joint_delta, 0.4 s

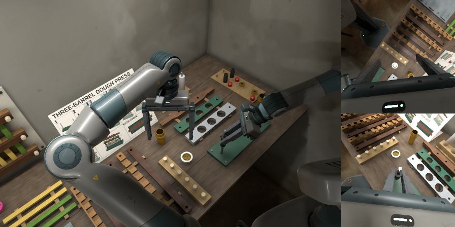R joints 109 36 -106 129 -98 42 28, 509 9 128, 20 57 -79, 94 -33 0, 22. L joints 128 43 -99 107 -51 107 -133, 465 242 311, -19 7 -98, 32 95 0, 128. Torso joints 582. Base. Camera -39 345 997, 65 -14 -75, -28 -96 -6

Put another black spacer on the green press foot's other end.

R422494471501372486547490 L499501500502499499501500 T501
